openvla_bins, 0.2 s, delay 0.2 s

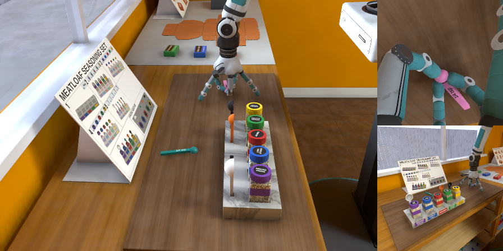R 144 -119 1381, 4 85 53, -10 -53 84, 14, tips 0 -13 128, 104 -33 137, 12 12 130, -11 10 129, -103 -33 137. Base. Camera 660, -4 -85 -53

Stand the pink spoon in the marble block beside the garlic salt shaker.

131 111 91 127 110 117 1 128 129 127 127 128 129 128 128 128 129 129 127 132 129 130 128 128 128
